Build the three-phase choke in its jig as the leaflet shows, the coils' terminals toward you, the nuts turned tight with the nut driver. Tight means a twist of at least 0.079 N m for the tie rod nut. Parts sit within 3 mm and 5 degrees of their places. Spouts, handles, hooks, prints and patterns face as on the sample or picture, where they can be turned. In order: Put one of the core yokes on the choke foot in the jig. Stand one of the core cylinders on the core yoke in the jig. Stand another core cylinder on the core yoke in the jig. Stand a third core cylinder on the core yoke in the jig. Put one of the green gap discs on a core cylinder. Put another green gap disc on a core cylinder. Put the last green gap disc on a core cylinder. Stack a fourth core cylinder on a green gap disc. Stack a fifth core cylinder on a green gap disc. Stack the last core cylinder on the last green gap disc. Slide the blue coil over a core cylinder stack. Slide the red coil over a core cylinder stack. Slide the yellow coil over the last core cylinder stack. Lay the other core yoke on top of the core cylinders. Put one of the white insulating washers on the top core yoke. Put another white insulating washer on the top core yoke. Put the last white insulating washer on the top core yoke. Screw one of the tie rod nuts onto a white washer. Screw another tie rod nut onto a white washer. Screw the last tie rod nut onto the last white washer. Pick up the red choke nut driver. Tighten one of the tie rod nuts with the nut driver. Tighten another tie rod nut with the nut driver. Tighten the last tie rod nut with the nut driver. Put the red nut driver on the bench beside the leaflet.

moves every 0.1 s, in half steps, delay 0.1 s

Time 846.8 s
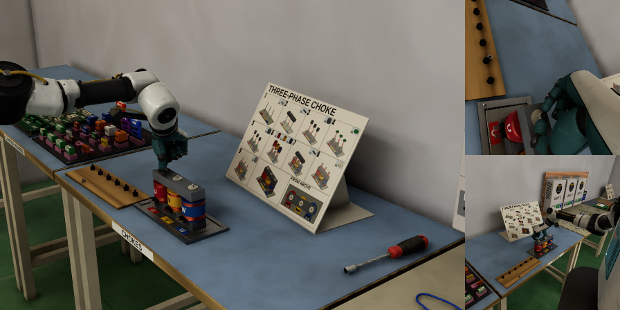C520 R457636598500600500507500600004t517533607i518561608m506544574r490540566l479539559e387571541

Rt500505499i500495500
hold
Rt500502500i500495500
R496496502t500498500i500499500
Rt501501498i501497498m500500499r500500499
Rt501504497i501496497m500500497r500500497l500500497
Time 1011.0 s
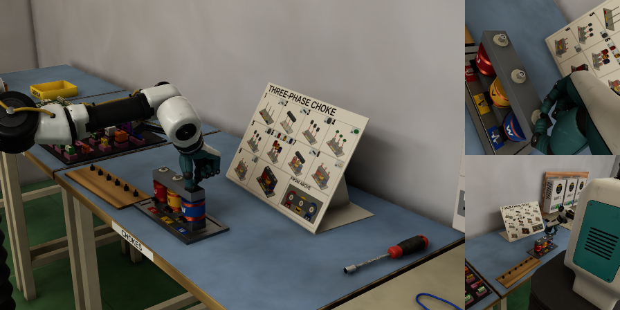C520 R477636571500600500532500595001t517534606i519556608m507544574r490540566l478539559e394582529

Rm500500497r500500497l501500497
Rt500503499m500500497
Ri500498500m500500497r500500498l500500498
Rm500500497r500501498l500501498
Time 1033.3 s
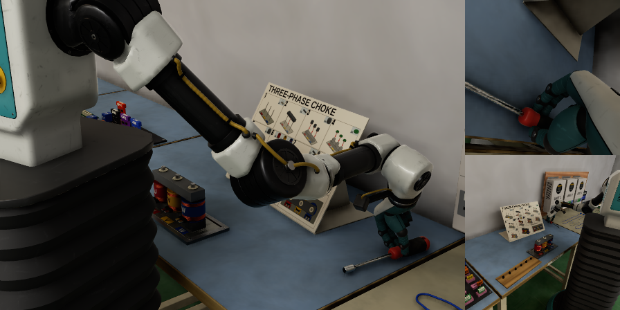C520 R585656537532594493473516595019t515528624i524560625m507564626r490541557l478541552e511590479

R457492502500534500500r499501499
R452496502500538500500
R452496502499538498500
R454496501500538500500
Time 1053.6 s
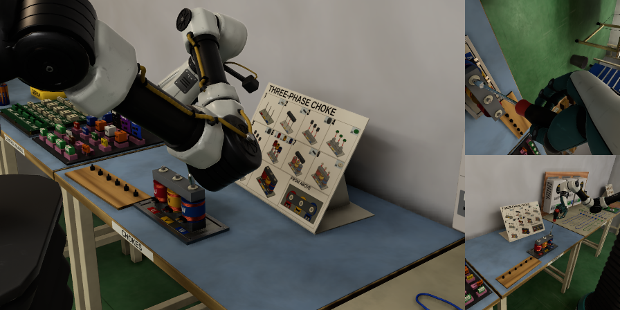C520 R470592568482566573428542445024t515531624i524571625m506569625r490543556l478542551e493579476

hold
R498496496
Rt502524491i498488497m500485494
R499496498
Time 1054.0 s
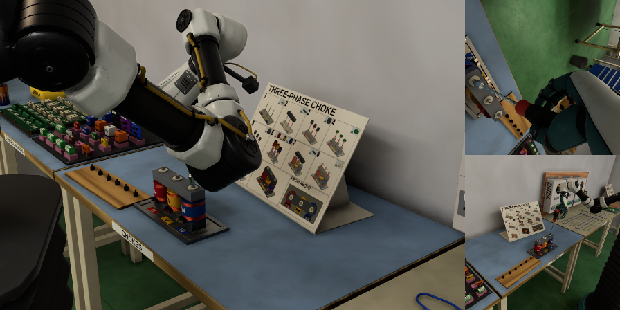C520 R470592568482566573429542444024t515531624i524571625m506569625r490543556l478542551e493579476

R504498500
R507498501500502500500
R506498499503516501500
R503500497505530502500
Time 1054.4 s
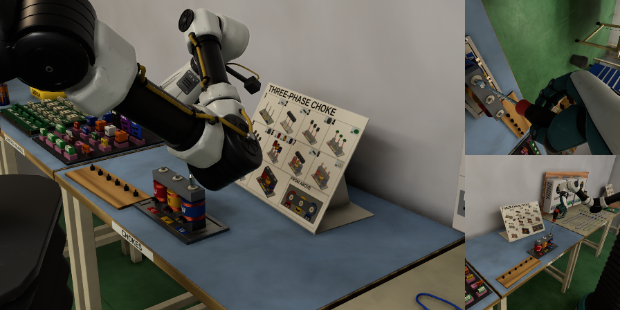C520 R471592568483565574427542446024t515531624i523571625m506569625r490543556l478542551e494579476

R498500495507536501500
R493498494507538501500
R491498495507538501500
R491498495507538501500
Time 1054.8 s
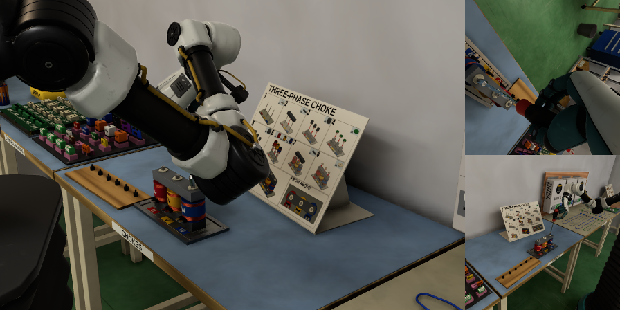C520 R472593568502562578415543468024t516531624i523571625m506569625r490543556l478542551e496582469

R490498498507538501500
R490498498507538501500
R491498500507538501500
R493498499507534501500
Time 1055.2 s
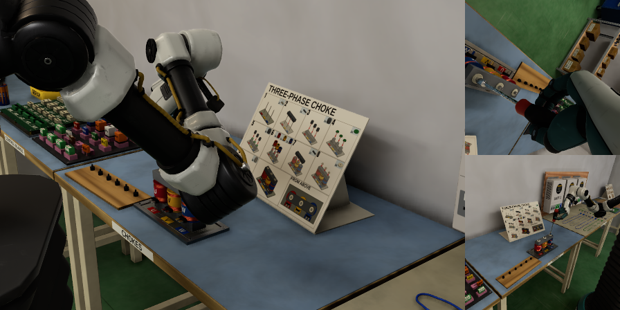C520 R471593568523559578409542494024t516531624i523571625m506569625r490543556l478542551e491588465

R495498498504522500500
hold
hold
hold
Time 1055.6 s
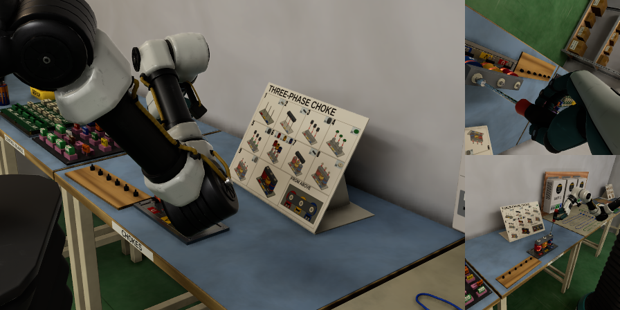C520 R471593568532557576409541507024t516531624i523571625m506569625r490543556l478542551e485593465

R503494501500510504500t500524491
R508494503499518512500
R511494506499522516500
R513494505499522516500
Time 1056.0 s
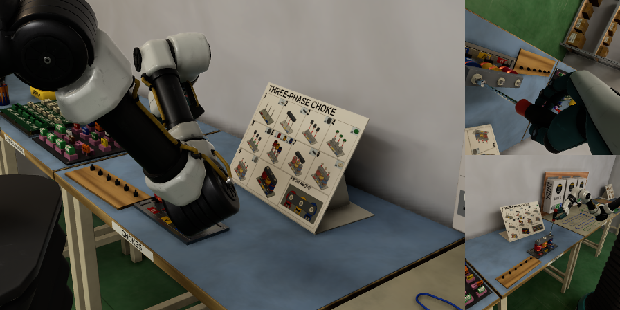C520 R473593568535560572408536515024t515531624i523571625m506569625r490543556l478542551e485593465

R513494505498522514500
R513494505497522512500
R506494504499514507500
hold
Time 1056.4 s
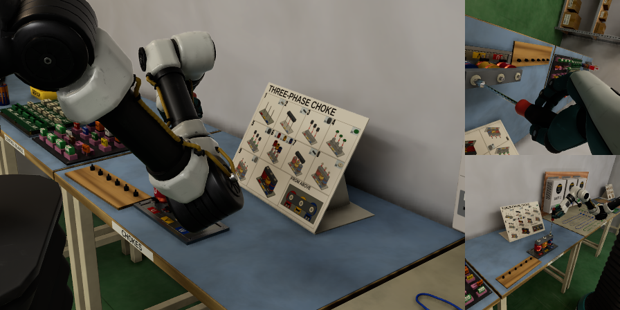C520 R476593569539565565408527528024t515531624i523571625m506569625r490543556l478542551e486591465

hold
hold
R497496497500514500500
R493496499500528500500
R489496501502534499500
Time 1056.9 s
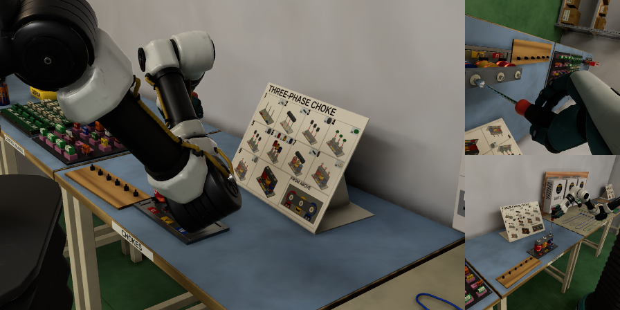C520 R476593569542565563409527532024t515531624i523571625m506569625r490543556l478542551e484592466

R490496502501534497500
R494496501501534497500
R494496501502534499500
R494494501502534499500
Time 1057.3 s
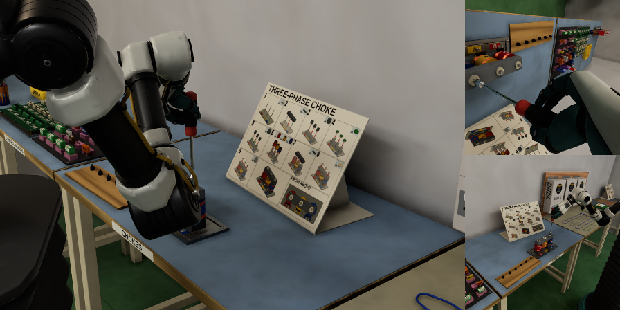C520 R475593569556565552420527553024t514531624i523571625m506569625r490543556l478542551e469598470

R494494501499534498500
R492494501499534498500
R492496501501534497500
R494496501501534497500
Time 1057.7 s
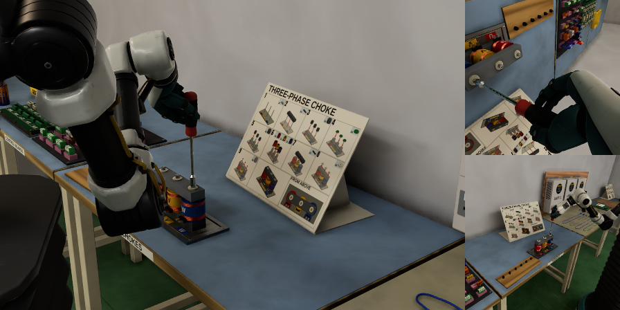C520 R475593570567565536435527571024t514531624i523571625m506569625r490543556l478542551e455599474

R494494501502532499500
R496494500502520499500
hold
R498494496499502498500
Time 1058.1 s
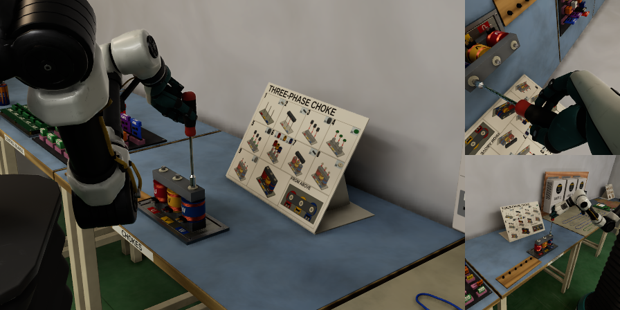C520 R474593570573564522451527583024t514531624i523571625m506569625r490543556l478542551e446598477

R498494496
hold
R497494499502502499500
R496494500502516499500t503525490
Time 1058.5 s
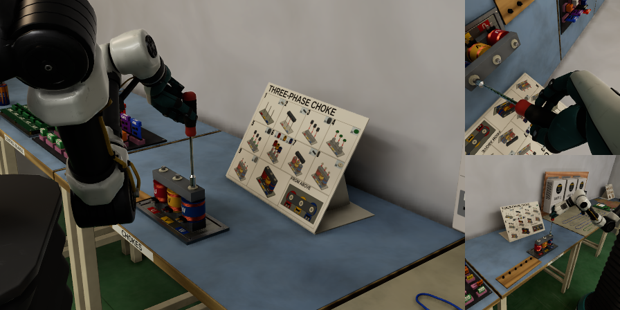C520 R474593570574564522452527583024t514531624i523571625m506569625r490543556l478542551e445598477

R494494501502532499500
R493494503500538500500
R493494503499540498500
R495494504501540497500
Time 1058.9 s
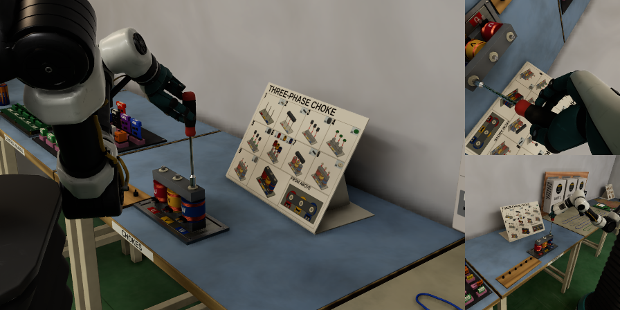C520 R474593570577564506471527592024t515531624i524571625m506569625r490543556l478542551e440596480

R495494504501540497500
R497494503502540499500
R496494502502540499500
R496494502501540497500
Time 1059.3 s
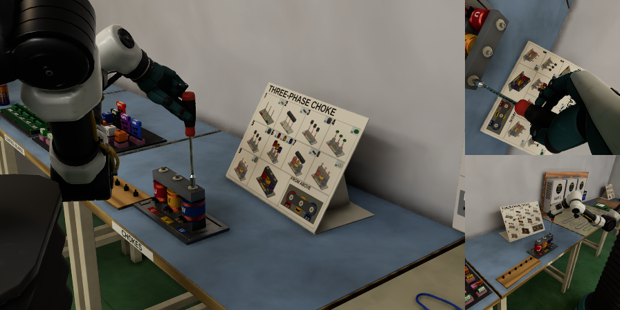C520 R474593570575564484498526596024t515531624i524571625m507569625r490543556l478542551e436591486

R495494504501538497500
R496492502502524499500
R497492499500510500500
hold
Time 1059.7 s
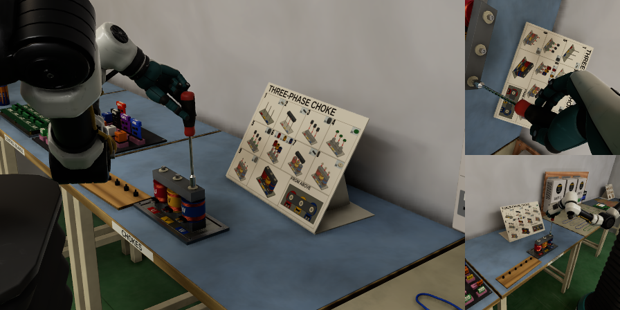C520 R473593571571563469519526595024t514531624i524571625m507569625r490543556l478542551e434585492

hold
R499494498502514499500
R501496502502530499500
R500496504500536500500
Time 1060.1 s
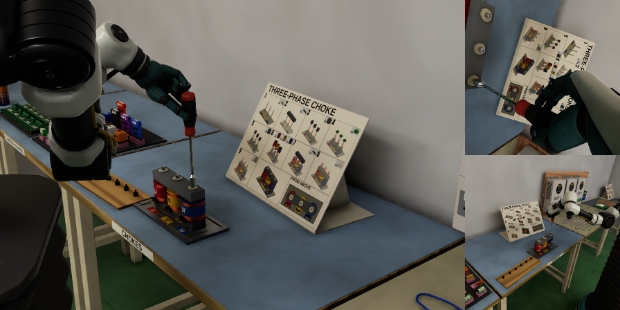C520 R473593571568564464525526593024t514531624i524571625m507569625r490543556l478542551e434584493

R502494504500536500500
R501494502500536500500
R501494502500536500500
R503494501502536499500t505525490
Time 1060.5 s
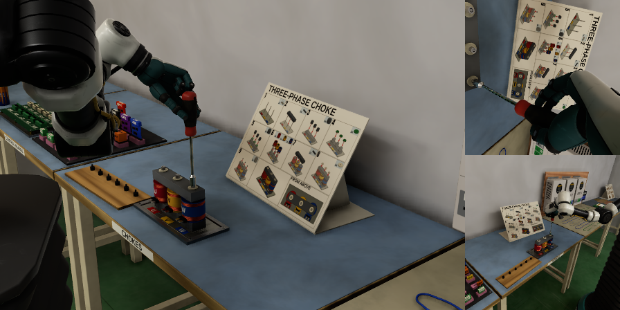C520 R473593572555564446551526582024t514531624i524570625m507569625r490543556l478542551e435574502

R503494501503538501500
R503494501501538502500
R503494501500534500500
R502494499500522500500
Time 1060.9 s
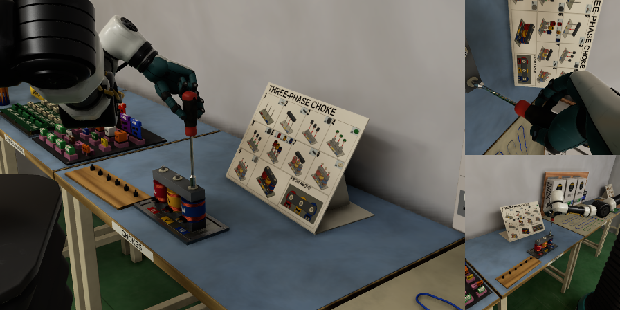C520 R474593572539565434570526567024t514530624i524570624m507569625r490543556l478542551e436563509

hold
hold
R498494495
Rt506526490i498490498m499486495
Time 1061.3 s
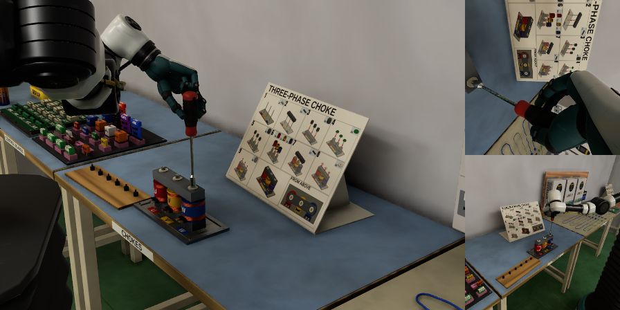C520 R474593572536565433572526565024t514530624i524570624m507569625r490543556l478542551e437561509

R498492495501492497500
R498490495501482497500
R497490493502478499500
R497488493502478499500
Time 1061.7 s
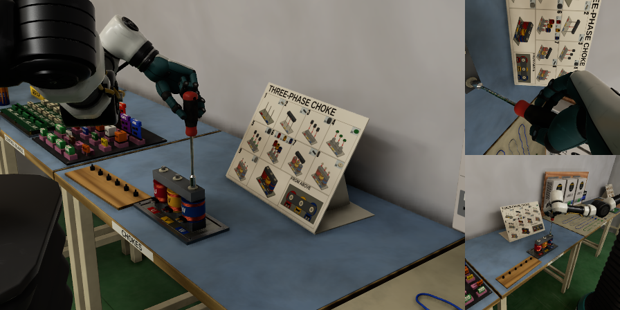C520 R474593572543565437566525571024t515531624i524570625m507569625r490543556l478542551e436565507

R496488495502478499500
R496488495501478497500i497488497m499485494
R496490495499478498500
R495498494499478498500
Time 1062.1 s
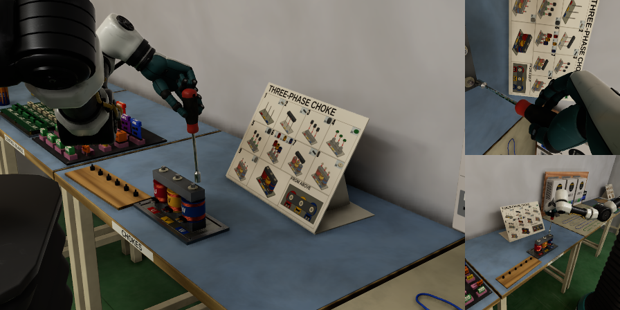C520 R474591571552566446554524581024t517532624i523571625m506569625r490543556l478542551e436572503

R496498495500478500500
R498498495500476500500
R498496495500478500500
R498496495500480500500t501524491i499487497
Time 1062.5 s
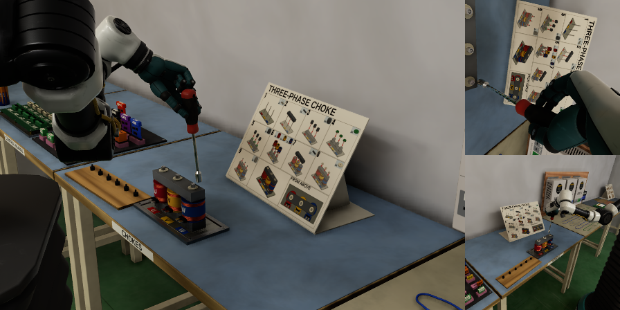C520 R474591571561565455540524589024t517531624i522572625m506569625r490543556l478542551e435578499

R496496495500486500500
hold
hold
R499496498
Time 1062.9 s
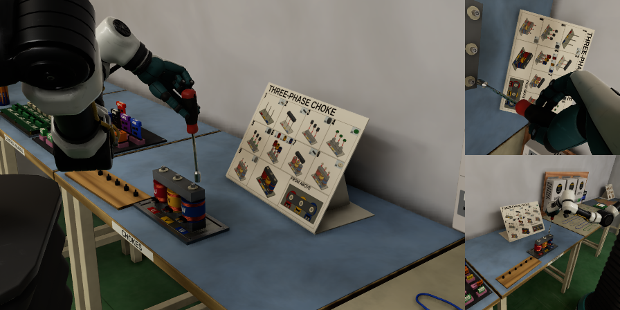C520 R474591571564565460532524591024t517531624i522571625m506569625r490543556l478542551e435581496

R498494496498498501500
R494492496497488503500t500524491
R490492493494476505500
R489492490494466505500
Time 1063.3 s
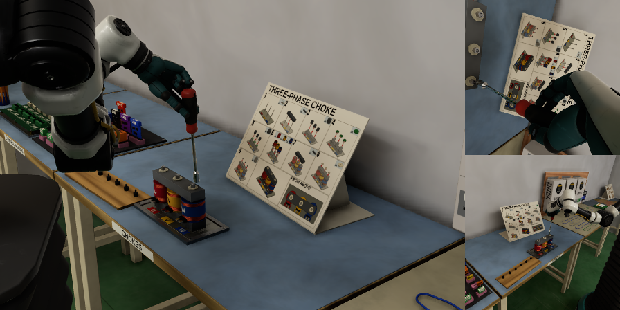C520 R474591571566566464524527593024t516531624i522571625m506569625r490543556l478542551e435582495

R489494490495462502500
R490494492497462499500
R492496493497462499500
R494496492498462496500
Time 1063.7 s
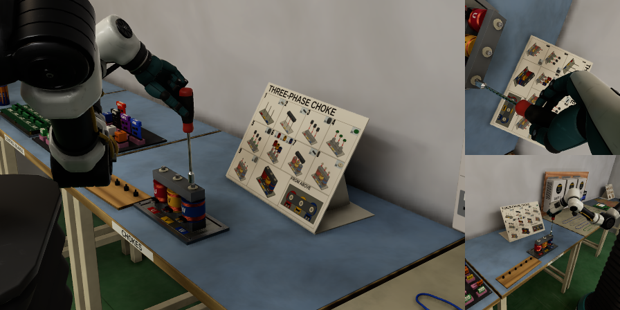C520 R472590570573565481497530595024t516531624i522571625m506569625r490543556l478542551e435588490

R494498492498460496500
R494496492498460496500
R497496493498462496500
R497496493498462496500
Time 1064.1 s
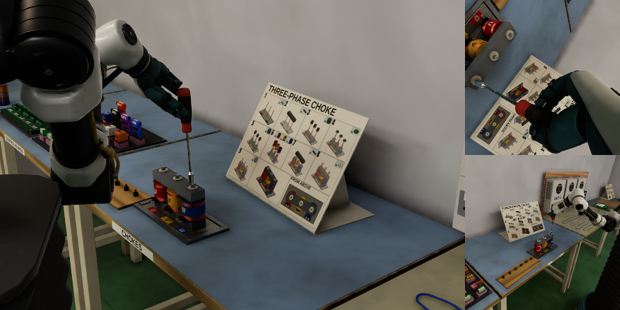C520 R472590570577563500474532591024t516531624i522571625m506569625r490543556l478542551e436592485

R497498493497460497500
R497496493497460497500t500524491i500488497
R497496493497462499500
R497496493497462499500
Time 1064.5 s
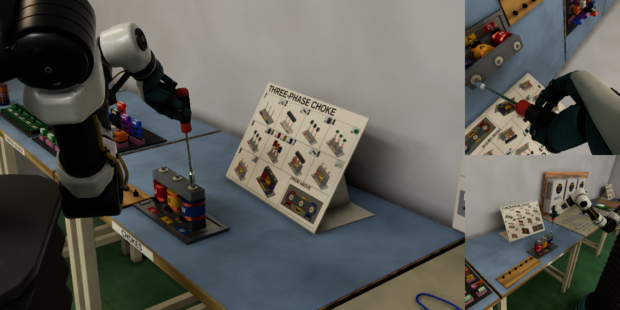C520 R471590570576562521450534580024t515531624i523571625m506569625r490543556l478542551e440595481

R497498493497460497500
R497498493497460497500
R498496495497462497500
R498496495497462497500
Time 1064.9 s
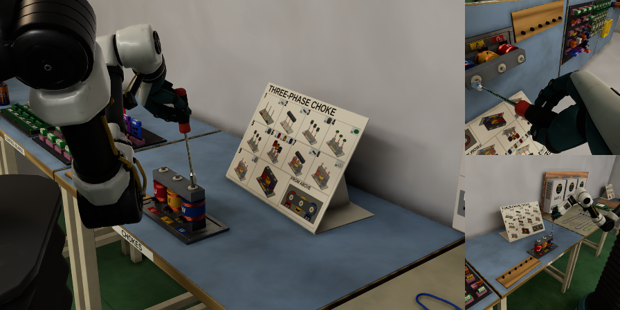C520 R470591570567561542429537559024t514531624i524571625m506569625r490543556l478542551e451598477

R499496494495462498500
R499496494495460498500
R498496496497460497500
R498496496495462498500
